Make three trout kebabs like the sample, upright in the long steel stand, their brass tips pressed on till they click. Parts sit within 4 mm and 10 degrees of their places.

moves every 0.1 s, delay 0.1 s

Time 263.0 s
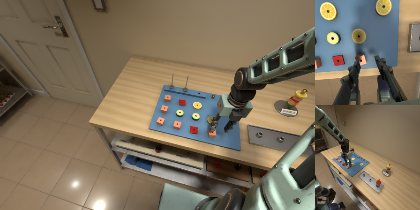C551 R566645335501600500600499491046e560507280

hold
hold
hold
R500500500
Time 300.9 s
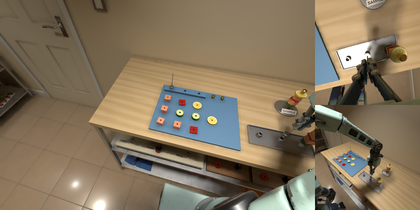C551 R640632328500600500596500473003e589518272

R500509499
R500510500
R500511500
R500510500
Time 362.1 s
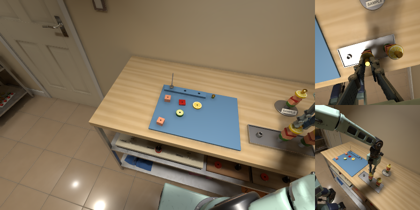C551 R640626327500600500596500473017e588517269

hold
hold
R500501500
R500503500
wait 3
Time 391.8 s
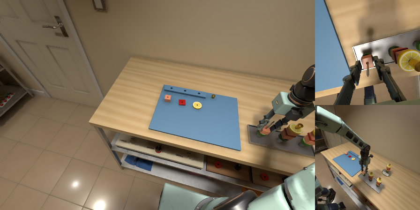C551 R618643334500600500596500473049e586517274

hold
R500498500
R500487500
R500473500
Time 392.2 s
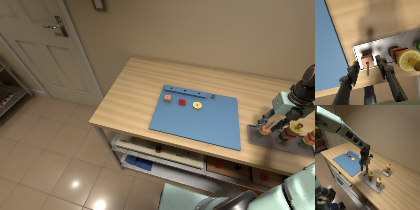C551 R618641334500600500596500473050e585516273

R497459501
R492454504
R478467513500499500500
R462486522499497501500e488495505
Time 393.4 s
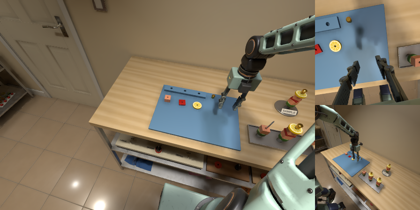C551 R574635360501600500598499483050e571515288

R454517527500497501500
R454517527500497501500e493517530
R454517527501497500500
R454517526501497500500
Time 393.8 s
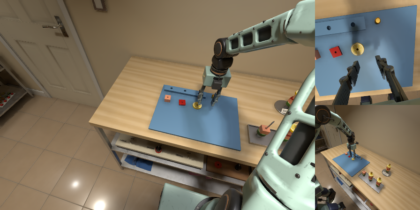C551 R556642370500600499599500486050e568520299

R455517526501497501500
R458516525501497501500
R467512519501498500500
R477508513
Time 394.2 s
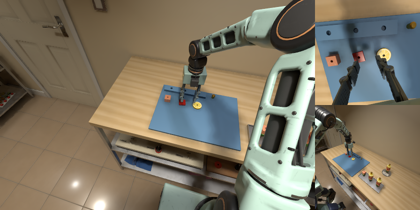C551 R536649382500600499600500491050e559530314

R488504507500499500500
hold
hold
hold
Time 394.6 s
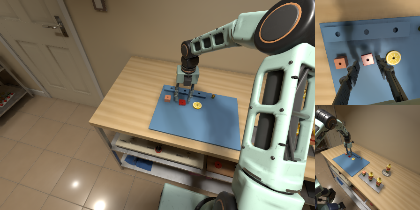C551 R533651384500600499600500492050e557532316

hold
hold
R500507500
R501513500
R501514500
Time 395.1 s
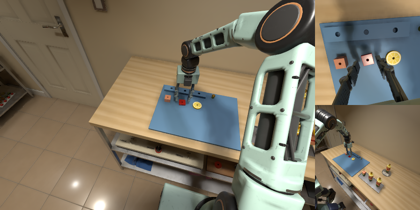C551 R533651384500600499600500492050e557532316

R500510500
R500506499
hold
hold
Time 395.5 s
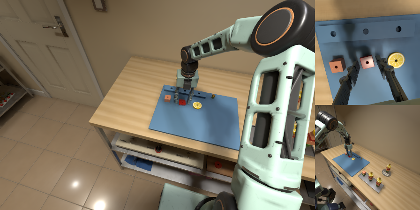C551 R534656384500600499600500492050e557534318

hold
R499500500501500500483
hold
hold
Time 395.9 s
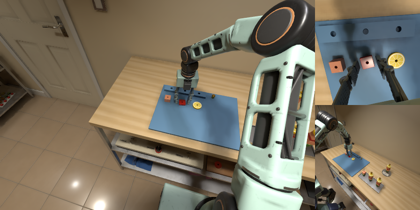C551 R533656384500600500600500492042e557534318

hold
hold
hold
R503494499
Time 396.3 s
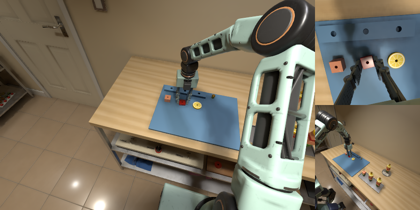C551 R533656384500600500600500492035e557534318

R508484496e509492492
R518478491e514486484
R533478483
R543481477499501501500
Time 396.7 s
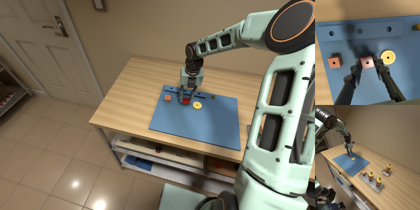C551 R542649380500600501600500492035e562528311

R546482476499503501500
R546483476499503500500
R545483476500503499500
R545483476500504500500
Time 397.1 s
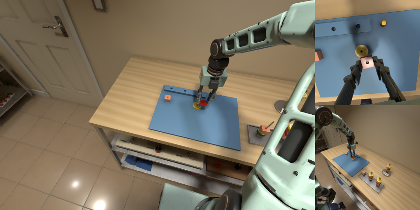C551 R561641369500600501599500488035e569520298

R546483476499504500500
R546484477499503500500
R546484476499503499500e511491473
R546483475500503499500
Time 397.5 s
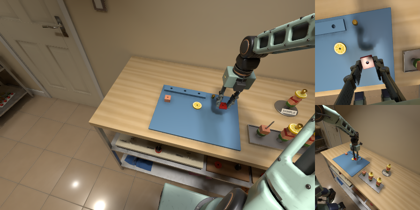C551 R581634358500600500598500482035e574515286

R546483476500503500500
R545484476499504500500
R546484477499504500500
R545485477500503500500
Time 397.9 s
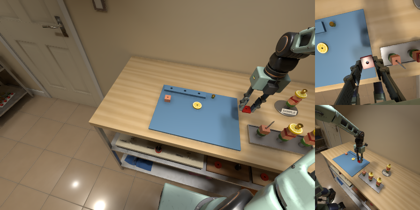C551 R598627349499600500597501478035e576512278

R546486476500503499500
R539489479500503499500
R529494485500502500500
R518498491
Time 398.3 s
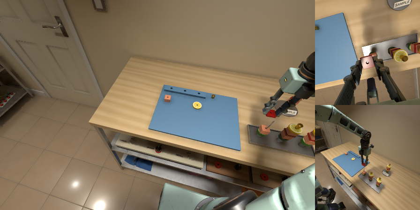C551 R617621339499600501596501473035e579512270

R508500496
hold
hold
R498502495
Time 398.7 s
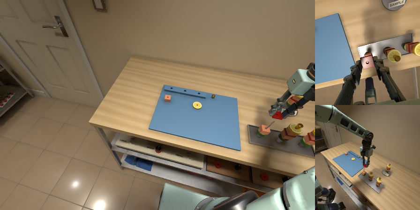C551 R619621338499600501596501473035e580512270

R497505490
R497506490
R498507493
R499509497
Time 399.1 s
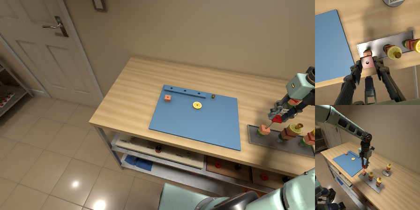C551 R618623335500600501596501473035e579511269

R500511499
R500515500e509505502
R500520500e511507504
R500524500e511508506
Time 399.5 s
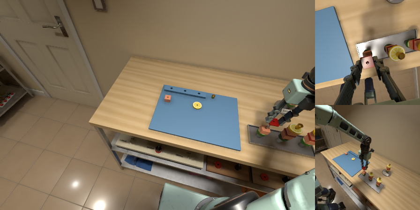C551 R618631334500600501596501473035e582513269

R499526500e511509508
R500522500e509507507
R501514500e506505505
R500506500e502502502
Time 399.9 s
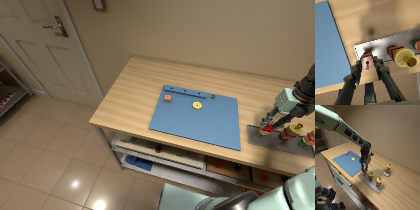C551 R618640334499600501596501473035e586516272

Re500501500
hold
hold
R500500500500500500511
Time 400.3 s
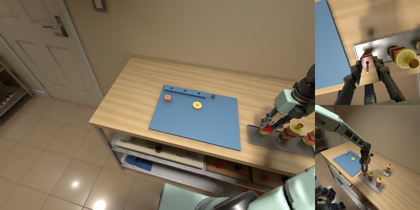C551 R618640334500600501596501473035e586516272

hold
hold
hold
R500498500
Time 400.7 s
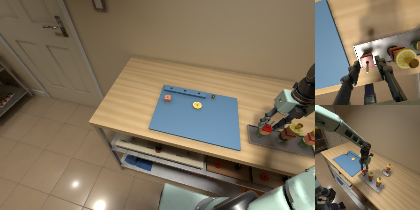C551 R618640334500600501596501473046e586516272

R500486500
R498473501
R491462505
R483459509
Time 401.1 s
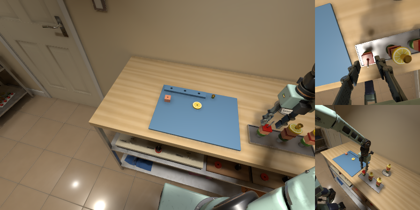C551 R616630335500600501596501473046e580512270

R468475517
R456496523
R451509526499499500500
R450511526e495503518
